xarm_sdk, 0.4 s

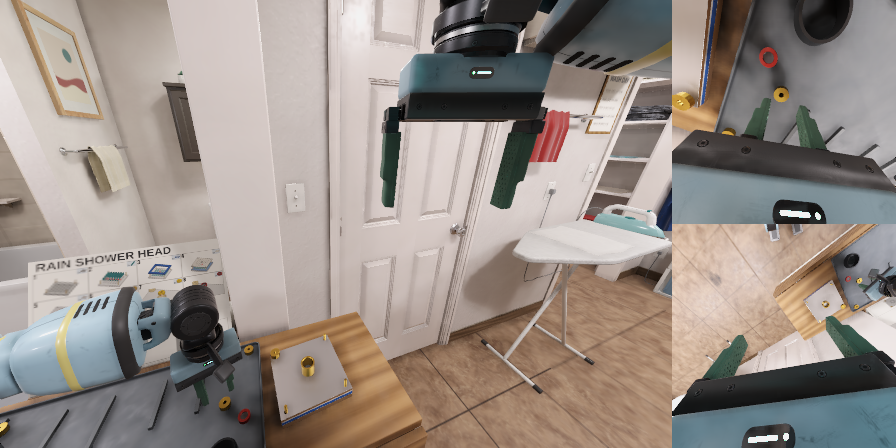R 419 -106 487, 0 0 -100, 0 100 0, 110. L 480 260 52, 0 0 -100, -61 79 0, 37. Base. Camera 179 3 546, 93 3 -36, 3 -100 0
right.set_servo_cartesian([418.6, -106.4, 486.9, 179.8, 0.1, -180.0])
right.set_gripper_position(850)
left.set_servo_cartesian([480.3, 260.5, 52.4, 179.9, -0.2, -142.2])
left.set_gripper_position(286)
base.move(0.0, 0.0, 0.0)

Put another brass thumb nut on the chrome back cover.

left.set_servo_cartesian([478.8, 254.9, 42.7, 179.7, 0.0, -142.2])
